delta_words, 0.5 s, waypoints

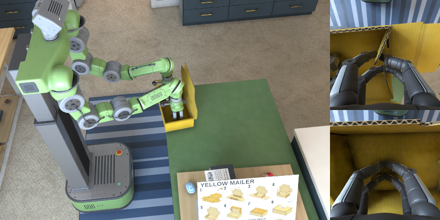R -9 1532 1193, 0 100 0, -20 0 98, 0, tips 19 -6 146, 18 6 147, -18 6 146, -18 -7 146. L -46 1511 1335, 6 100 0, -10 0 100, 0, tips 16 -10 139, 18 -23 144, -18 -7 140, -18 8 139. Base. Camera 2350, -4 78 63, 100 5 0

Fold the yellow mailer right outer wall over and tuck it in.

R down 9 tipaway 0t500515492i500477487m500478487r500522488 L left 2 down 6 away 3 tipaway 0t500492493i500513496m500507497r500493497 B500500500
